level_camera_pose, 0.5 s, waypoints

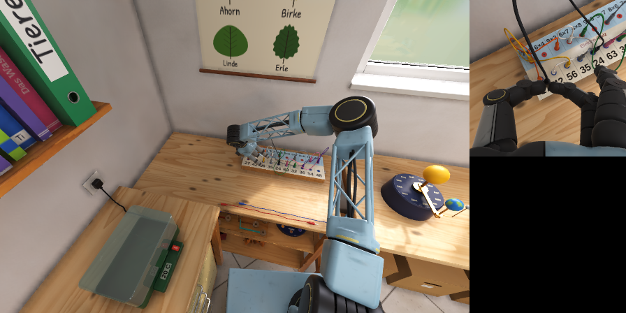R 95 786 807, 33 82 47, 73 9 -67, 4, tips 0 -16 159, 30 95 176, 0 12 161, -30 95 176. Base. Camera 931, 0 72 70, 100 0 0
R524697452533582547573509433004t500500500i500500500m500500500r500500500 B500500500

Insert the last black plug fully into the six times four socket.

R535706472568566531547493412000t500516490m500475483
